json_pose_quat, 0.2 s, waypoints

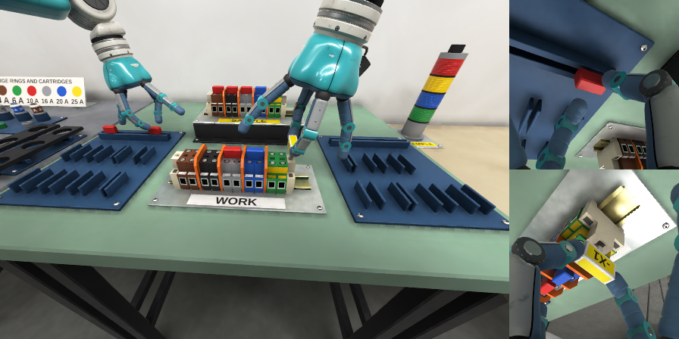R 415 -15 81, -1 24 -97, -100 -5 0, 29, tips 0 -19 122, 76 0 121, 0 23 122, -76 0 122. L 539 299 45, -5 -24 -97, 98 -20 0, 22, tips 0 18 123, 96 0 108, 0 -17 123, -95 0 110. Base. Head 7 36. Camera 164 11 207, 80 10 -59, 13 -99 0
{"right": {"position": [0.415, -0.015, 0.081], "rotation": [0.083, -0.718, 0.685, 0.089], "gripper": 0.029, "thumb": [0.000, -0.019, 0.122], "index": [0.076, 0.000, 0.121], "middle": [0.000, 0.023, 0.122], "ring": [-0.076, 0.000, 0.122]}, "left": {"position": [0.539, 0.299, 0.045], "rotation": [0.079, 0.770, 0.626, -0.097], "gripper": 0.022, "thumb": [0.000, 0.018, 0.123], "index": [0.096, 0.000, 0.108], "middle": [0.000, -0.017, 0.123], "ring": [-0.095, 0.000, 0.110]}, "base": [0.000, 0.000, 0.000], "head": [0.130, 0.628]}

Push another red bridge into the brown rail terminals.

{"right": {"position": [0.416, -0.015, 0.074], "rotation": [0.084, -0.717, 0.686, 0.089], "gripper": 0.015, "thumb": [0.000, 0.004, 0.107], "middle": [0.000, -0.012, 0.099]}, "left": {"position": [0.539, 0.299, 0.036], "rotation": [0.076, 0.768, 0.630, -0.092], "gripper": 0.015, "thumb": [0.000, 0.014, 0.123], "middle": [0.000, -0.013, 0.123], "ring": [-0.097, 0.000, 0.108]}}
